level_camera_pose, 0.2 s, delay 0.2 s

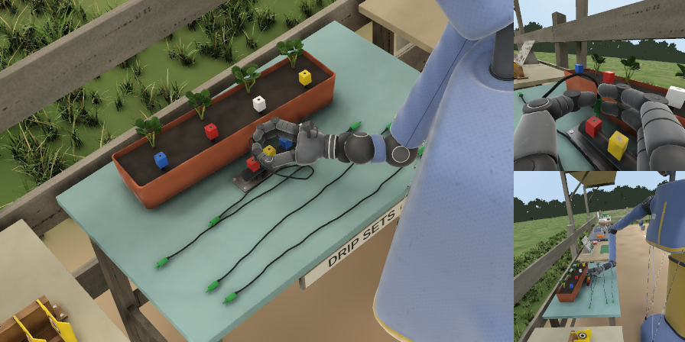R -161 1507 1481, -98 1 17, 17 -1 98, 3, tips 0 -15 159, 15 7 160, -15 13 161. Base. Camera 1622, -7 73 67, 99 10 0
R460877620402501517517499598003t500500500i500500500m500500500 B500500500

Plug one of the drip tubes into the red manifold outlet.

R459877620402501518518499598000t500507496i500495497m500493496
